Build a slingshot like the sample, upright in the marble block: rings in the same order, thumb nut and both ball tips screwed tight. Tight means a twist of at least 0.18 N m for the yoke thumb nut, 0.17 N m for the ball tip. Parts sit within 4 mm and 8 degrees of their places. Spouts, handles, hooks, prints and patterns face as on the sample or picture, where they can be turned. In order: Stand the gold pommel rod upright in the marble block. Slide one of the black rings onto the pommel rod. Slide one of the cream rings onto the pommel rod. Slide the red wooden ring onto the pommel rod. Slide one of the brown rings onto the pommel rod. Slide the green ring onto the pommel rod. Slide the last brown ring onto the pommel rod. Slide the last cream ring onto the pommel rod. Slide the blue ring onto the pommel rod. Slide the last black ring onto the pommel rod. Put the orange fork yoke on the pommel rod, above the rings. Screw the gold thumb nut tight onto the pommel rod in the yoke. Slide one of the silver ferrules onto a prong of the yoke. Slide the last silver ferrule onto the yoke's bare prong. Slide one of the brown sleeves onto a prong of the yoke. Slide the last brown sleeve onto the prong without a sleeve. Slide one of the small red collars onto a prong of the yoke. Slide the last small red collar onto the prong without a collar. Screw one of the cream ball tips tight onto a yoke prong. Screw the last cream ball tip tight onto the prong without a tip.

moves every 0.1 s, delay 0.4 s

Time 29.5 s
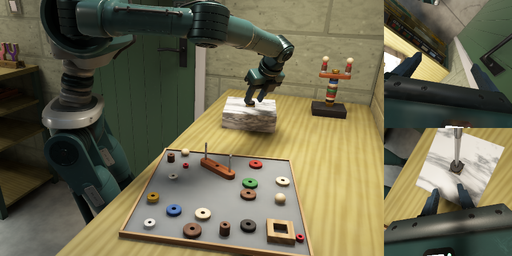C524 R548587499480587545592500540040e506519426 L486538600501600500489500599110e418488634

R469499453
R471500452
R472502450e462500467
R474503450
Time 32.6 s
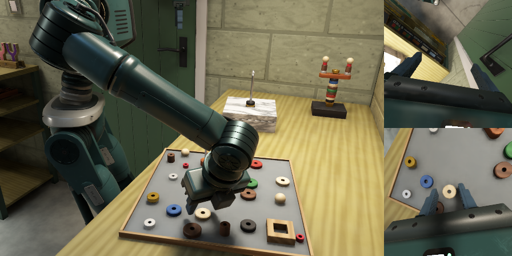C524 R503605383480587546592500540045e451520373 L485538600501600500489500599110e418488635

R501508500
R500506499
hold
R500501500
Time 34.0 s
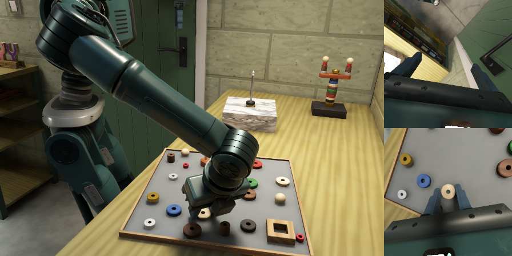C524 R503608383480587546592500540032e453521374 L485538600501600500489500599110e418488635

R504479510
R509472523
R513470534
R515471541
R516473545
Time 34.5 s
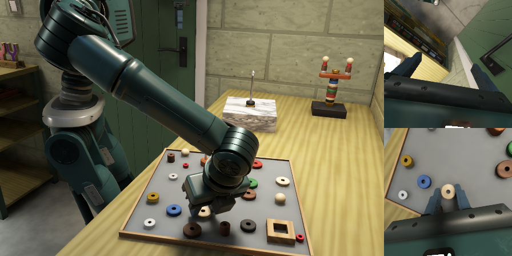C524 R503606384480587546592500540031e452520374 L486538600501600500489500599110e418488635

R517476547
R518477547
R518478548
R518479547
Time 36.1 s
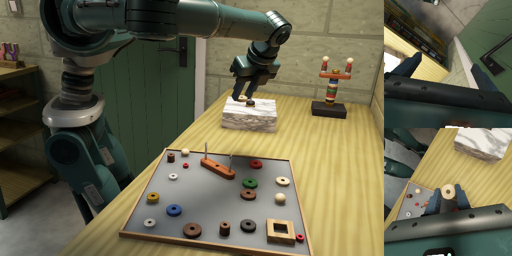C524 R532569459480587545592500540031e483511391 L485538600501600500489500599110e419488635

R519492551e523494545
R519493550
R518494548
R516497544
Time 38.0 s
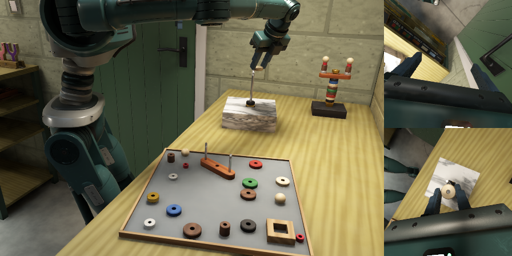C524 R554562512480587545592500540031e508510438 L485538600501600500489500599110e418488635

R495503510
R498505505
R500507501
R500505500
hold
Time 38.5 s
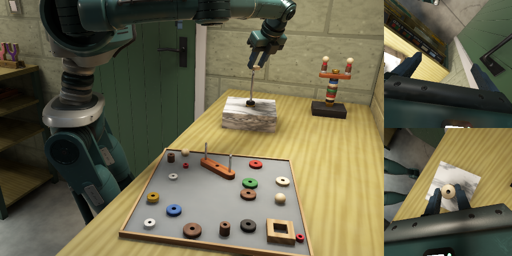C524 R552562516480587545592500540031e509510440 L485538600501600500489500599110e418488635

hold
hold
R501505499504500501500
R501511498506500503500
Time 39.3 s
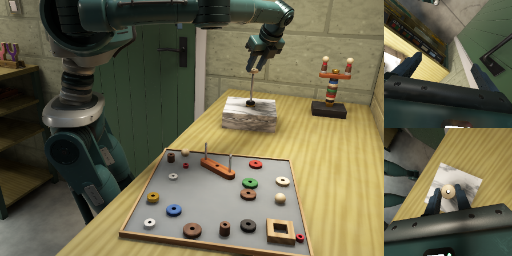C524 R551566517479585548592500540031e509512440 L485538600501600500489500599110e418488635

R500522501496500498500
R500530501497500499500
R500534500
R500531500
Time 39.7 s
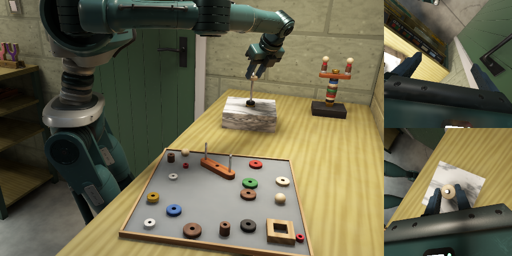C524 R551572517479585548592500540031e509516440 L485538600501600500489500599110e418488635

R500524500e499508504
R500517499e499506502
R500510499e500504502
R500507499e499504500
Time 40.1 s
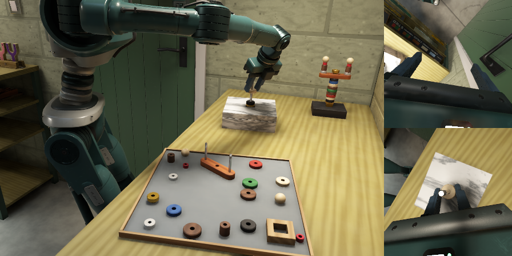C524 R551584518480587545592501540031e509521443 L485538600501600500489500599110e418488635

hold
hold
hold
R500502499500500500511
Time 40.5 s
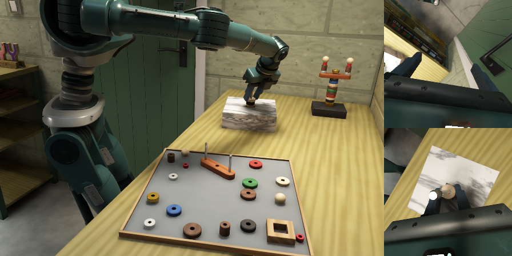C524 R551591518480587545592500540031e509525444 L485538600501600500489500599110e418488635

hold
hold
hold
hold
hold
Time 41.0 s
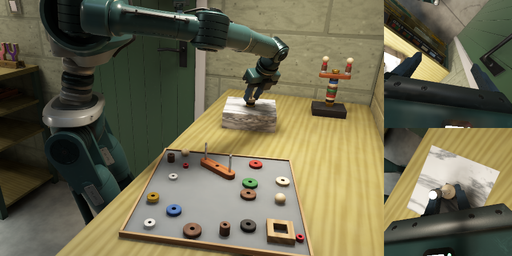C524 R551591518480587545592500540031e509525444 L485538600501600500489500599110e418488635

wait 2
R504494491
R508489479
R508489465
R504494455
R499499449
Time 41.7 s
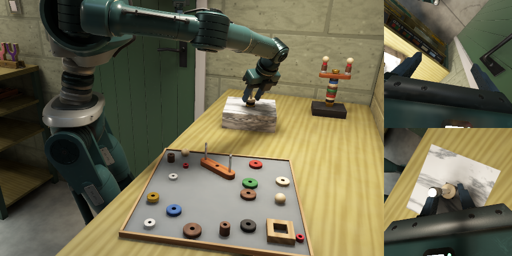C524 R551592517480587545592500540042e509525444 L485538600501600500489500599110e418488635

R495503446500500500505
R492506446
R491508447e484498461
R490510447e483498464
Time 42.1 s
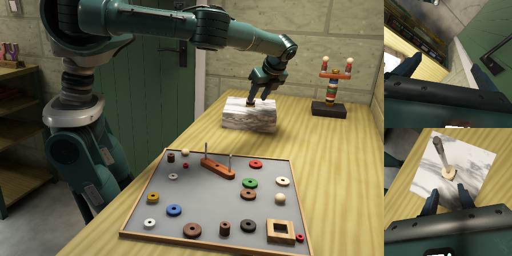C524 R554588504480587545592500540042e508523434 L485538600501600500489500599110e418488635

R490510449
R489510447
R489509448
R489511448
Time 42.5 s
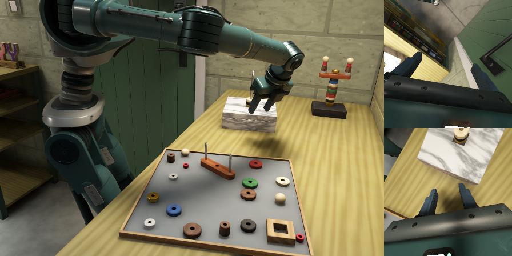C524 R550590480481587546592500540047e501523415 L485538600501600500489500599110e418488635

R490513450
R491516452
R492518459
R494517472
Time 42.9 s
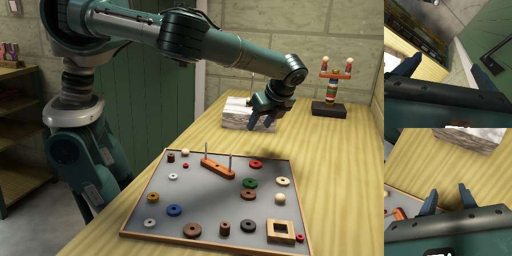C524 R545594458481587546592500540047e493523401 L485538600501600500489500599110e418488635

R497515484
R499509494
hold
hold
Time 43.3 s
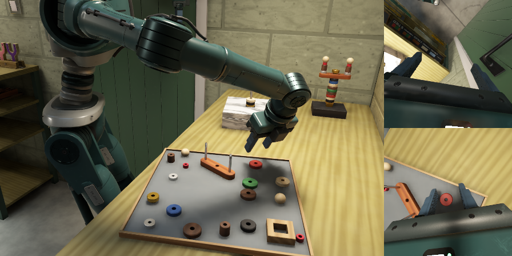C524 R541601438480587546592500540047e485526393 L485538600501600500489500599110e418488635

hold
hold
hold
R501500501
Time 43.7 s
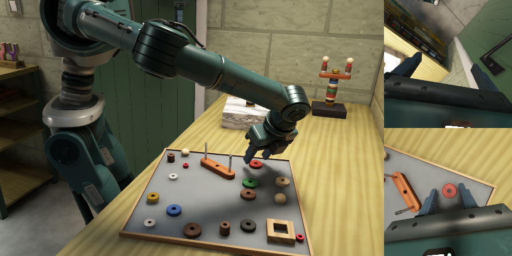C524 R540605433480587546592500540047e484528393 L485538600501600500489500599110e418488635

hold
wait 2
R499504500e502499501
R499509501e504501503
R500509501
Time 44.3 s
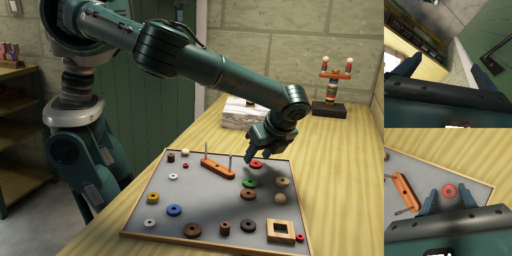C524 R540605434480587546592500540047e485528393 L485538600501600500489500599110e418488635

R500506500
R500503499
hold
hold
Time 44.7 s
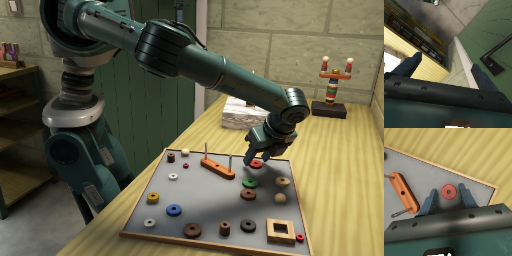C524 R540607434480587546592500540047e485528393 L485538600501600500489500599110e418488635

R500500500500500500460
R500500500500500500460
R500500500500500500460
R500500500500500500466
hold
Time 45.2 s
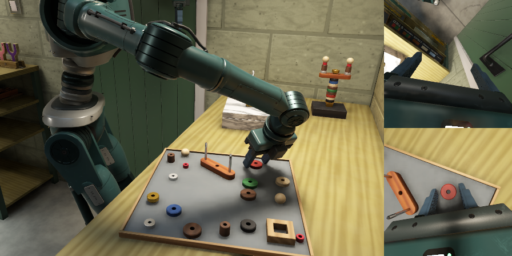C524 R540608434480587546592500540047e485528394 L485538600501600500489500599110e418488635

hold
R500498501
R501489505
R502479512
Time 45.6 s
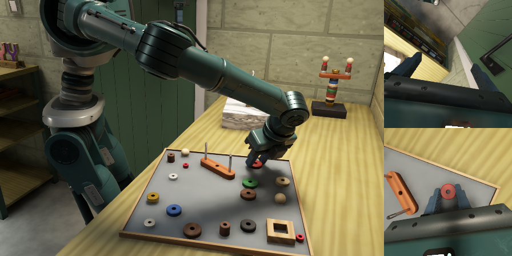C524 R540608434480587546592500540031e485528394 L485538600501600500489500599110e418488635

R504471524
R506468536
R507468545
R507470547
R507472548
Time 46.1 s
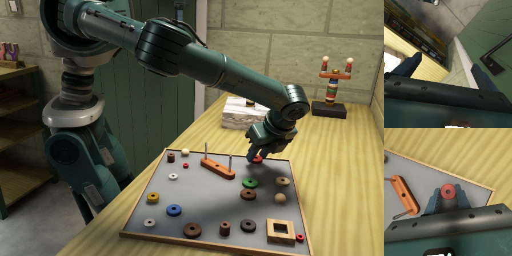C524 R541604436480587546592500540031e485526393 L485538600501600500489500599110e418488635

R508474549e520488524
R508475549
R508474549
R508474549
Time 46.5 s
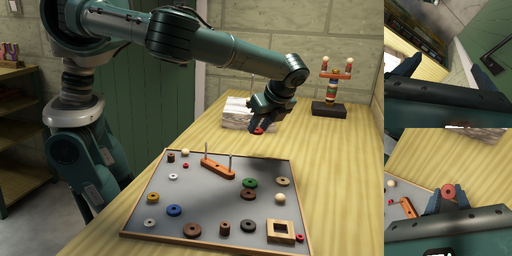C524 R544590454480587545592500540031e490522398 L485538600501600500489500599110e418488635

R508474549
R507475549
R507474549
R507476547e512488539
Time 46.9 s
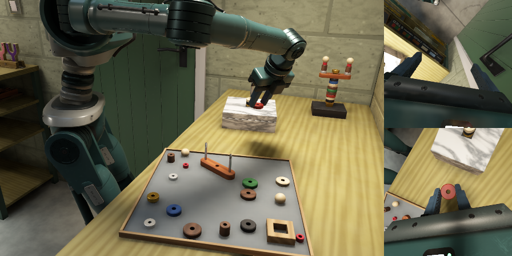C524 R547579475480587545592500540031e498517408 L485538600501600500489500599110e419487635

R507479544e510488540
R506487534
R504494522
R502498510
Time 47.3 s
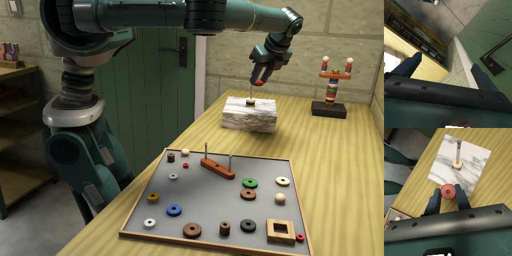C524 R551568496480587545592500540031e505513424 L485538600501600500489500599110e419487635

R500499503
R500500500
hold
hold
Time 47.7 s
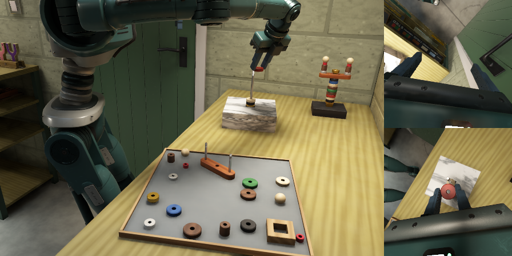C524 R554561511480587545592500540031e508510437 L485538600501600500489500599110e418488635

hold
hold
R500501499
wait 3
R496500508
R493501515
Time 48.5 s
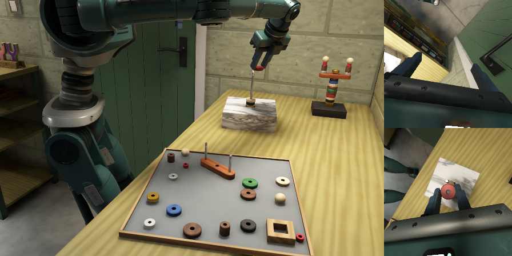C524 R554561512481587545592500540031e508510438 L485538600501600500489500599110e418488635

R493502515
R496503510
R498505505
R499507502
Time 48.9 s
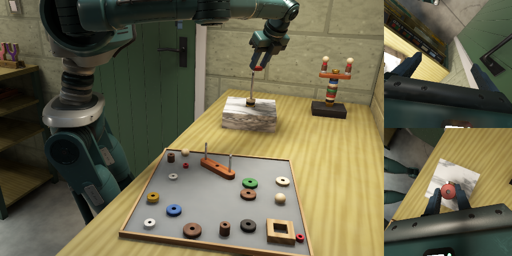C524 R553562514481587545592500540031e508510438 L485538600501600500489500599110e418488635

R500505500
hold
hold
hold
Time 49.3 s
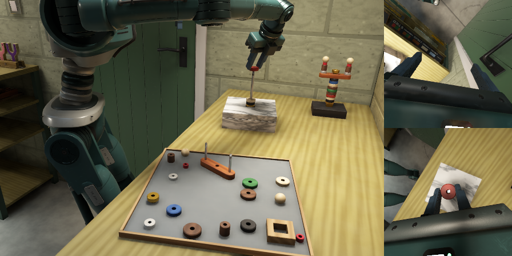C524 R551563518481587545592500540031e509510441 L485538600501600500489500599110e418488635

hold
R500505499503500502500
R501511498506500503500
R501514498
R500514500
R499516502497500499500
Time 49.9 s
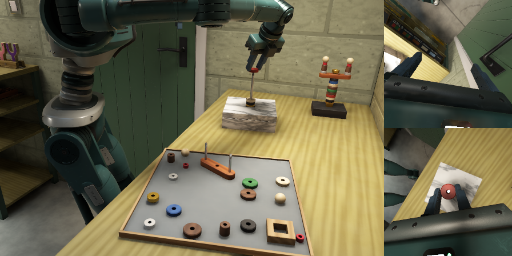C524 R551564518481587545592500540031e509511441 L485538600501600500489500599110e418488635

R499520502494500497500
R500529501
R500536500
R500533499
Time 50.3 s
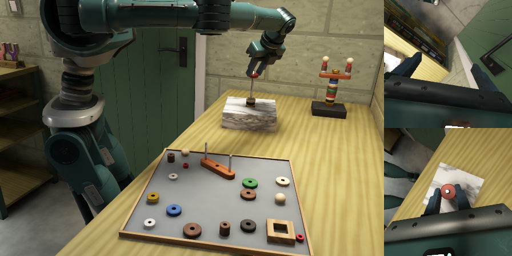C524 R551569517478584550592500540031e509516439 L486538600501600500489500599110e418488635

R500524500
R500514500
R500507500
R500503500
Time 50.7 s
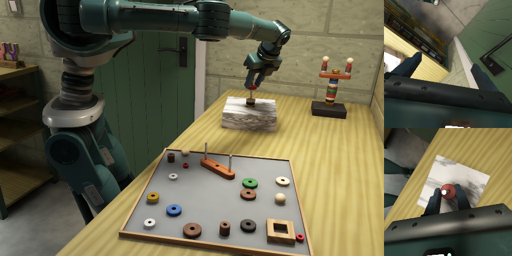C524 R551581518480587545592500540031e509520442 L485538600501600500489500599110e418488635

hold
hold
R500502500499500500511
hold
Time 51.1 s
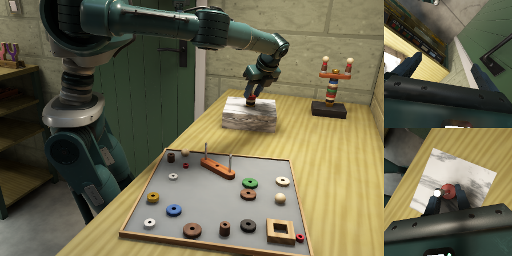C524 R551588518480587546592500540031e509524443 L485538600501600500489500599110e418488635

hold
hold
hold
hold
hold
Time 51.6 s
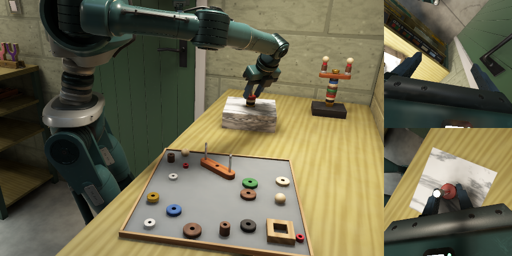C524 R551589518480587545592500540041e509524443 L485538600501600500489500599110e418488635

R500487497
R500477491
R501479474
R502488457e494489463
R502497447e492495459
R501505445500500501506e490499462
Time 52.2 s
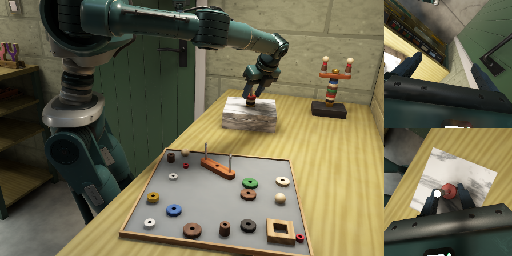C524 R551587517480587545592500540042e509523443 L486538600501600500489500599110e418488635

R500509445
R500509444
R497511444
R496509445
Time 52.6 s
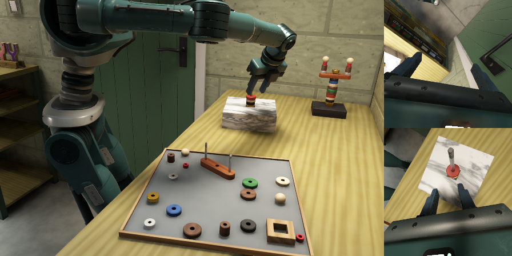C524 R552581501481587545592500540042e507519429 L485538600501600500489500599110e418488635

R494510445
R493510445
R491510445
R489509446e481499475
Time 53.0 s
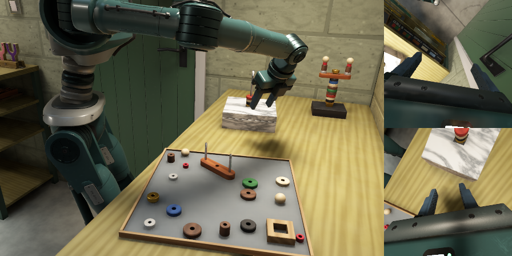C524 R551585477480587545592500539048e501520413 L485538600501600500489500599110e419487635

R488509446
R487509446
R484509446
R482510447
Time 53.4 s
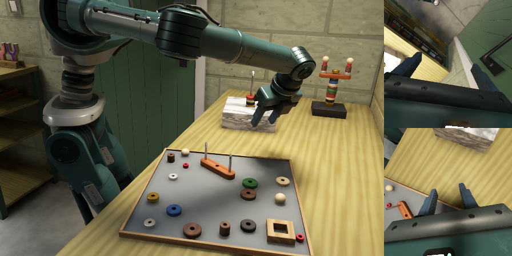C524 R547589453480587545592501540048e492522400 L485538600501600500489500599110e419487635

R481510448
R481511449
R482514452
R484518458
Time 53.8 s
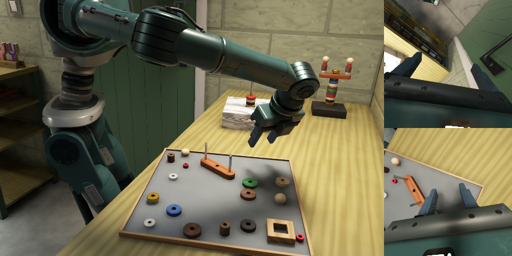C524 R541593430480587545592501539048e483522390 L486538600501600500489500599110e418488635

R489518471
R495516485
R498511494
hold
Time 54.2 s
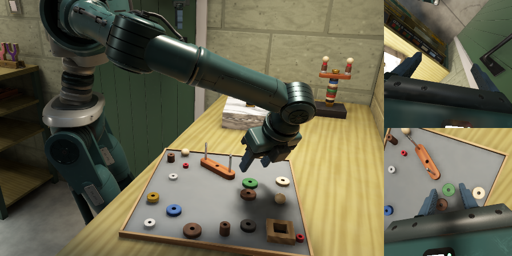C524 R533598408480587546592501539048e474524384 L485538600501600500489500599110e418488635

hold
hold
hold
hold
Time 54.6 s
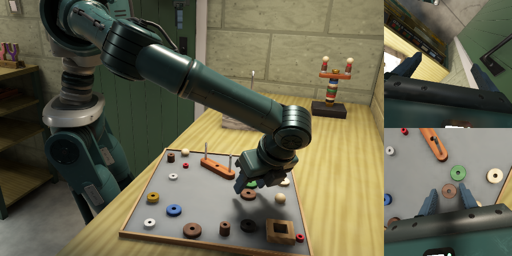C524 R529605400480587546592501540048e473526384 L486538600501600500489500599110e418488635

R500499501
hold
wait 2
R500505500
R500509500
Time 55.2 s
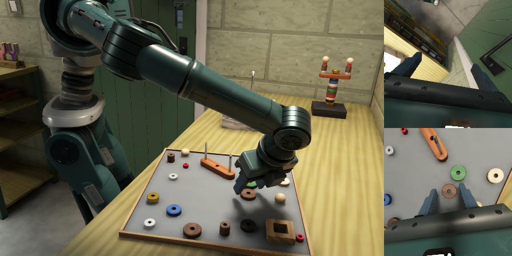C524 R529604400480587545592501540048e473526384 L485538600501600500489500599110e418488635

R500509501e505501503
R500506500
R500503500
hold
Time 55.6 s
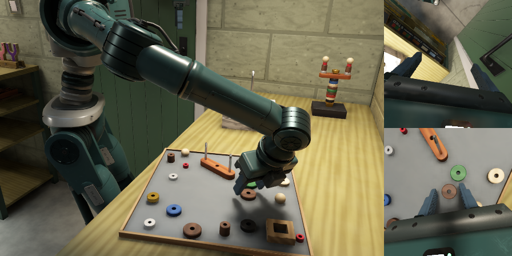C524 R529606400480587545592501540048e473527384 L485538600501600500489500599110e418488635

hold
hold
R500500500500500500460
R500500500500500500460
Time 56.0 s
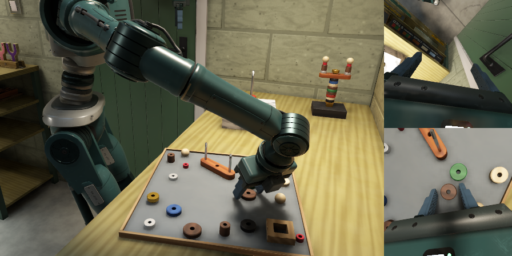C524 R529608400480587545592501540048e474527385 L485538600501600500489500599110e418487635

R500500500500500500460
R500500500500500500462
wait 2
R501495502
R502485508
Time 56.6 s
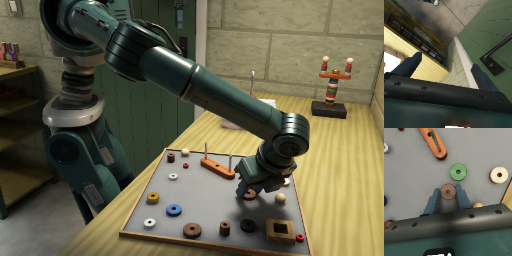C524 R529608400480587545592501540033e474527385 L485538600501600500489500599110e418487635

R504477519
R506473532
R508473542
R509476547
R510479549
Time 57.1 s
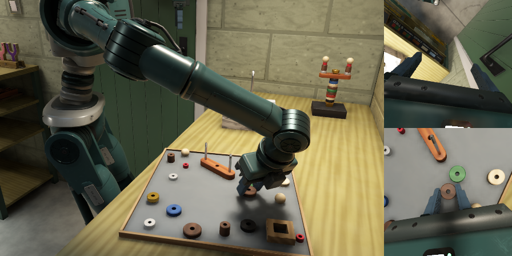C524 R530605402480587546592501539032e474526384 L486538600501600500489500599110e418487635

R511480550e514493510
R510481550501500500500e517492512
R510482550
R510482550
